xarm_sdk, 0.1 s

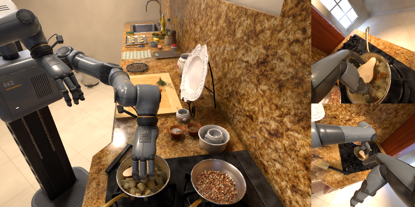R 438 21 304, 0 0 -100, 100 0 0, 96, tips 17 -13 122, 29 106 124, 6 107 125, -18 107 121. L 749 36 135, 0 0 -100, -58 82 0, 57, tips 17 -10 124, 27 -84 125, 6 -83 124, -15 -79 121. Camera 1058 -253 640, -54 64 -54, 78 63 -4
right.set_servo_cartesian([438.1, 21.1, 303.6, -179.9, 0.0, 90.0])
right.set_gripper_position(850)
right.move_thumb(16.8, -12.7, 121.9)
right.move_index(29.1, 105.9, 123.5)
right.move_middle(5.6, 107.0, 124.6)
right.move_ring(-18.0, 106.8, 121.1)
left.set_servo_cartesian([749.1, 35.9, 135.2, 179.9, 0.1, -144.8])
left.set_gripper_position(505)
left.move_thumb(16.6, -10.1, 123.6)
left.move_index(27.0, -84.3, 124.6)
left.move_middle(5.6, -83.1, 124.3)
left.move_ring(-15.5, -79.2, 121.0)

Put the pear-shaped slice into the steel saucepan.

right.set_servo_cartesian([437.9, 20.0, 303.7, -180.0, 0.0, 90.0])
left.set_servo_cartesian([748.9, 34.2, 119.0, 179.9, 0.2, -144.9])
left.set_gripper_position(376)
left.move_thumb(17.0, -15.4, 123.6)
left.move_index(27.1, -80.4, 124.5)
left.move_middle(5.6, -81.1, 124.1)
left.move_ring(-15.7, -79.8, 121.0)
